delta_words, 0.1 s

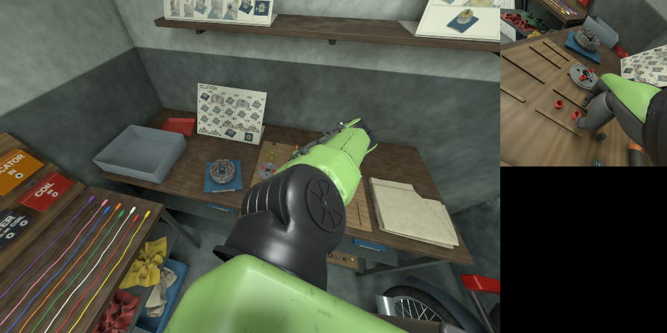R 239 695 528, 0 100 -1, -98 0 21, 14, tips 15 26 124, 15 68 125, 7 43 74, -10 40 66. Base. Head -66 52. Camera 744, 0 79 61, 100 0 0

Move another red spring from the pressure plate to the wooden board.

R up 30 tipaway 0 open 1t500500500i500499500m500500500r500500500 B500500500
